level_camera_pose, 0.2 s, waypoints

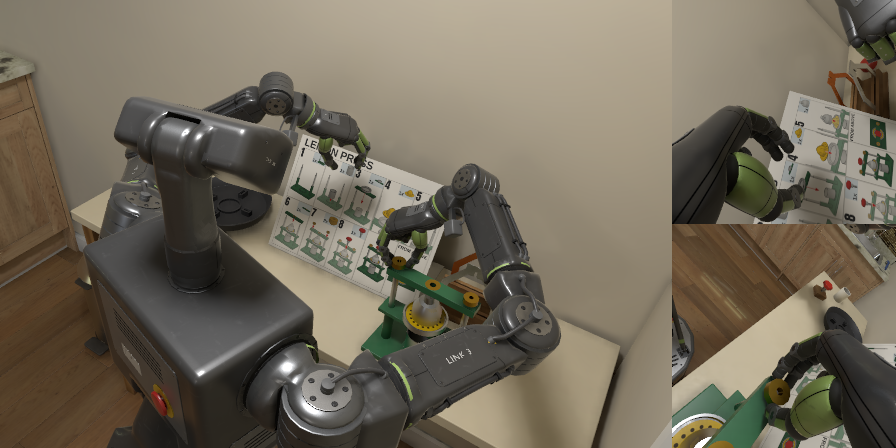R 175 738 832, 0 100 0, -95 0 30, 24, tips 15 27 125, 24 67 125, 6 65 126, -10 40 66, -21 39 60. L 63 644 1028, 22 95 22, -97 23 -2, 34, tips 14 -22 124, 24 -71 125, 6 -71 125, -10 -40 66, -21 -39 60. Base. Camera 977, 4 62 78, 100 -7 0
R544685458500600500405500530024t500500500i500500500m500500500r500500500l500500500 L516661507522595522403523498034t500500500i500500500m500500500r500500500l500500500 B500500500

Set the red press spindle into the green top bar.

R544685458501600500416501554007t501516495i499490498m500491496r500500495l501501496 L516661507522595522403523498035t500501500i500499500m500501500l500499499
